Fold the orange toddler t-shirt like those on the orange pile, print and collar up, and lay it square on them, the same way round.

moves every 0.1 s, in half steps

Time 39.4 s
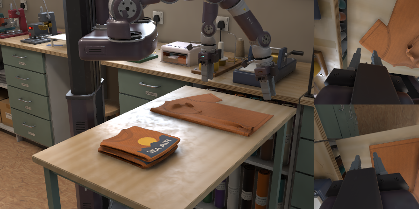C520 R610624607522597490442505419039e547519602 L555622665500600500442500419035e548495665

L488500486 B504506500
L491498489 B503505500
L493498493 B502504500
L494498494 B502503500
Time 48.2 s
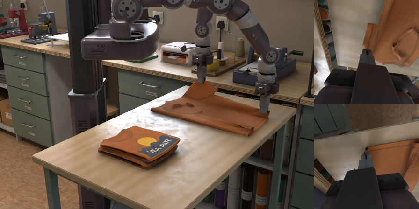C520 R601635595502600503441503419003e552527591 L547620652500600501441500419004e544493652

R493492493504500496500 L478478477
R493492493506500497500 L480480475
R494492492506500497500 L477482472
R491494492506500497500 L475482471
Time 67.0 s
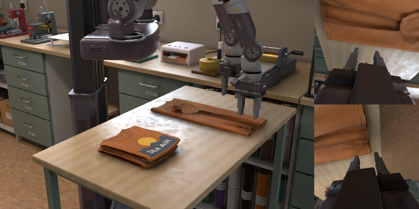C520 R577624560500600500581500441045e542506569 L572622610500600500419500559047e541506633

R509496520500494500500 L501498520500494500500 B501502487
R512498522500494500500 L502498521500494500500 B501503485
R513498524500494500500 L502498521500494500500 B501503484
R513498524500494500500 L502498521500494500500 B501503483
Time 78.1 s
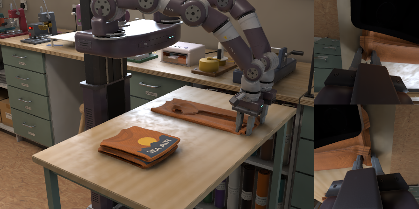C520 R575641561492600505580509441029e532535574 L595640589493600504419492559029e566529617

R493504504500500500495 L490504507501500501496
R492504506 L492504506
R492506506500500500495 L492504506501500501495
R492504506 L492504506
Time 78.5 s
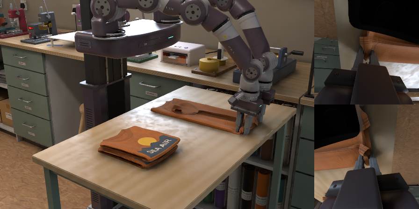C520 R574640562492600505580509441020e531534574 L594640589493600504419492559021e566528617

R493504504500500500496 L492504506501500501495
R493504504 L493506507
R493506504500498500494 L493504507500500500494
R493504504 L493504507
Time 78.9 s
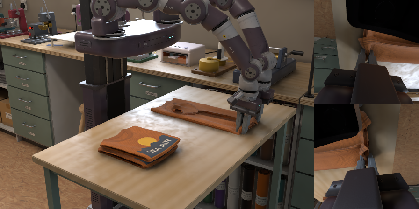C520 R573640562492600505581509442012e531533574 L593640590493600504419492559013e566527617

R494504503500500500494 L493506504501500501494
R494506503500500500494 L496506504501500501494
hold
L496504504
R496504502
hold
R496506502 L496506504
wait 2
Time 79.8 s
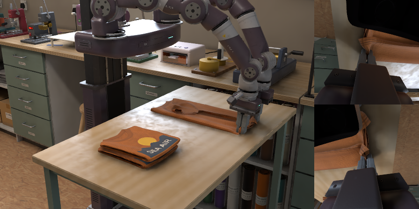C520 R573640563492600505581509442007e531533574 L593640590493600504419492559008e566527617

hold
R496504502
hold
R496506502 L496504504
hold
hold
L497506503
hold
R496504502
hold
R496506502
hold
L496504504
hold
hold
L496506502
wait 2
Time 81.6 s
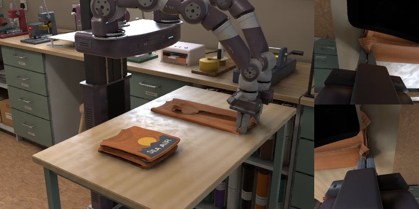C520 R573640563492600505581509442007e531533574 L593640590493600504419492559008e566527617

R496504502 L497504503
hold
R496506502
hold
hold
hold
L497506503
hold
hold
hold
L497504503
hold
hold
hold
R496504502
hold
R496506502
hold
hold
hold
L497506503
hold
hold
L497504503
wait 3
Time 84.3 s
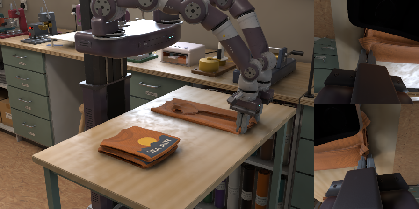C520 R573640563492600505581509442007e531533574 L593640590493600504419492559008e566527617

R496500502499500499500 L494500503501500499500
R494492503 L494494503500500497500
R494486503497500497500 L496486504
R494480503 L494480506499500499500
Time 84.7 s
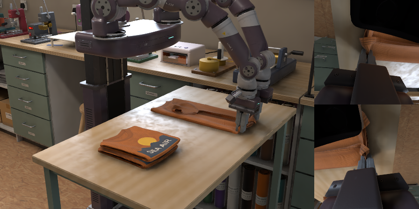C520 R572639563494600504581507442006e531530575 L592638591494600504419493559008e566525617

R496476504498502496500 L493476504497500497500
R493476504498502496500 L493476504498500496500
R493474504497500497500 L492476506498500496500
R493474504497500497500 L492474506
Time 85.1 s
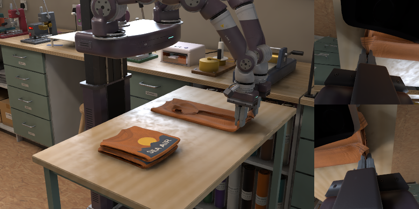C520 R571633564496600502581504441006e531523575 L591633592497600503419496559008e565518617

R490474504 L490474507499500499500
R489472506499500499500 L487472507499500499500
R486470509497500497500 L485472510500500497500
R485470510 L485472510500500497500
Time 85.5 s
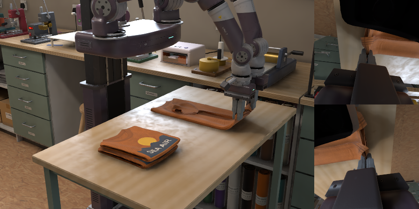C520 R569627565499600501581501441006e529515577 L589627593499600502419498559008e563511618

R483470512499500499500 L483472512499500499500
R479472513499500499500 L482472513499500499500
R481472515 L479472513499500499500
R479474516 L479472513
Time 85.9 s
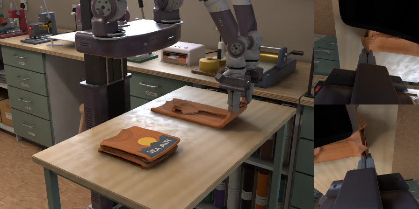C520 R565621568500600500581500441006e527507578 L585621596500600500419500559008e561503619

R478474515500500500500 L481474515
R478474515 L479476516
R478478515 L479478516
R479478513500500500500 L479478513
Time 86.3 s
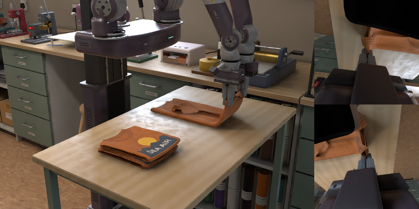C520 R561617571500600500581500441006e524501580 L580616599500600500419500559008e559497621

R481480515 L479480513
R481482515 L481482515
R481484515 L481484515
R482484513 L482484513
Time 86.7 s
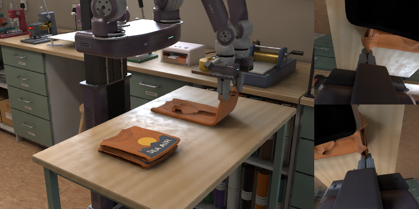C520 R557613574500600500581500441006e522496582 L576613601500600500419500559008e556492622

R483486512 L485486510
R486488509 L486490509
L492494506
R496498502
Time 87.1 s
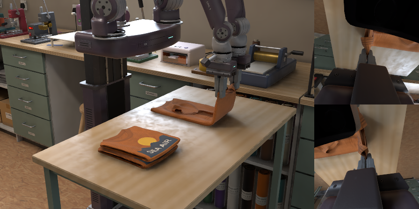C520 R555611575500600500581500441006e520493583 L574611603500600501419500559008e555490623

hold
hold
hold
hold
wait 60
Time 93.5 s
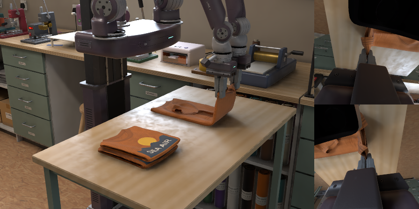C520 R555611575500600500581500441006e520493583 L574611603500600501419499559008e555490623

B496500500
B485500500
B471500500
B458500500
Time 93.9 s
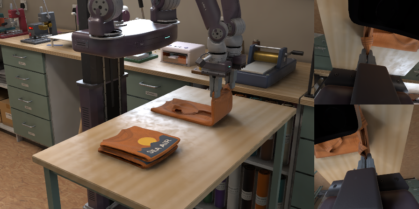C520 R549612579499600500581501441006e515493587 L568611607499600501419499559008e550489627

B448500500
B442500500
B441500500
B444500500
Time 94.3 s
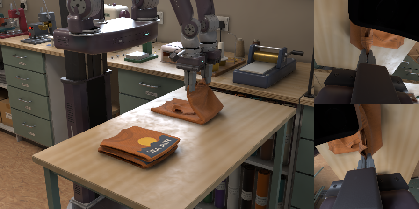C520 R527611594500600500581500441006e495493601 L546611622500600500419500559008e530489641

B450500500
B460500500
B473500500
B488500500
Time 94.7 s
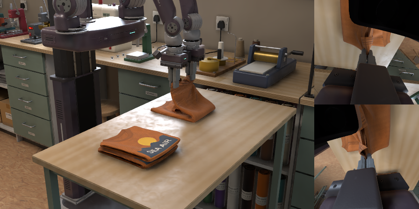C520 R514611603500600500581500441006e481493611 L534610631500600500419500559008e515490651

hold
hold
hold
hold
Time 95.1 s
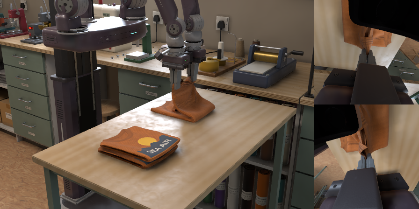C520 R516612602499600500581500441006e480493611 L535611630499600501419499559008e515490651

hold
hold
hold
hold
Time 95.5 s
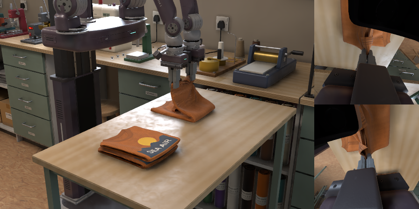C520 R515611603500600500581500441006e480493611 L534611631500600501419500559008e515490651

hold
hold
R493502504 L493502504
R490506507 L490506507
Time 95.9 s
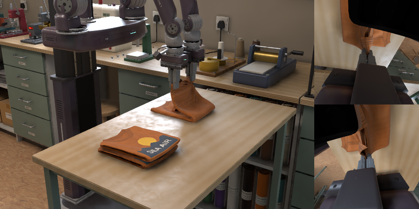C520 R514612603500600500581500441006e480493611 L534612631500600501419499559008e515490651

R490508507 L489508506
R490510507 L489510506
R487512507 L486512509
R485514510 L485514510
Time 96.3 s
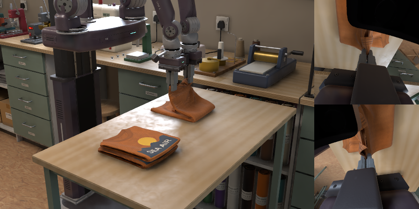C520 R512614605500600500581500441006e481494612 L532614632500600501419500559008e515491650

R483516512 L483516512
R485518510 L485518510
R485518510 L485518510
R485518510 L485520510499500499500
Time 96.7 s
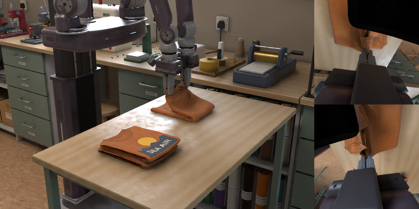C520 R509619607500600500581500441006e481497612 L529619634500600501419500559008e515493649

R483520512 L483520512
R483520512 L483520512
R485520510 L483520512
R485522510 L486520512
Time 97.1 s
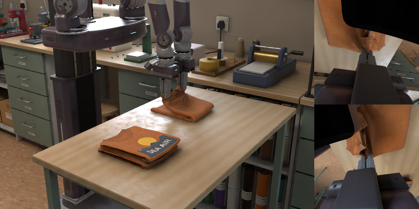C520 R506624609500600500581500441006e482499613 L525623637500600500419500559008e515497647

R488522510 L488520510
R488520510 L486520509
R489518509 L486520509
R490518507 L490518507
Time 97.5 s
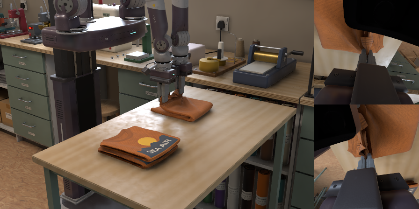C520 R504628611500600500581500441006e484503614 L523628638500600500419500559008e516501645

R492518506 L490518507500500500500
R493516504 L492516506
R493512504 L493514504
R494510503 L496512504
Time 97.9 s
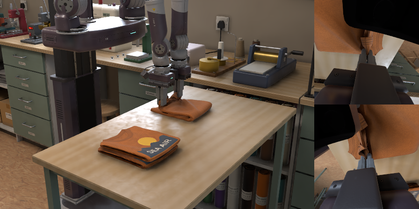C520 R502632612500600500581500441006e485506615 L522632639500600500419500559008e516504645

R496506502 L497506503
Le504502493
Le505498491
Le505500491
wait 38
R500500500 L501500499
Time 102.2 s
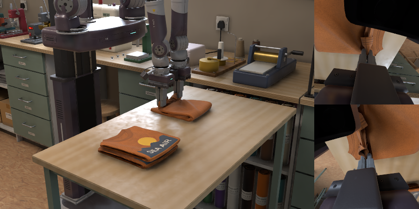C520 R502632612500600500581500441006e485507615 L522632639500600500419500559008e516505645

L504500498
R500502500 L504502498
L504502498
R501500501499498499500 L506502497
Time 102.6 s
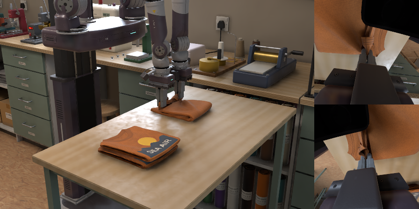C520 R502633612500600500581500441006e485508615 L523633638500600500419500559008e516506645

R503500500 L506500497
Le492506512
L500500500
Le492504512
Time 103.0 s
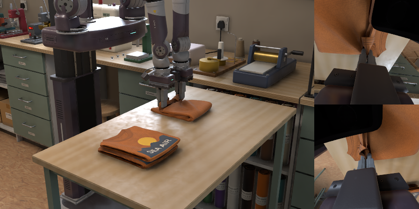C520 R503633611500600500581500442006e485508615 L524634638500600500419500559008e517507645

L500498500
Le493500510
hold
hold
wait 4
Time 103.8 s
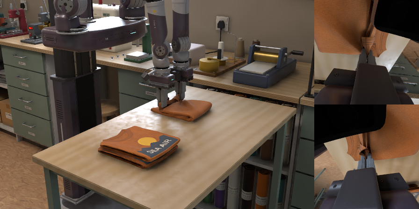C520 R503633611500600500581500442006e485508615 L524633638500600500419500559008e516507646

R496500502500500500510 L496500502500500500509
R494500503500502500515 L494500503500500500514
R493500504 L493500504
R492500506501500501505 L492500506500502500505
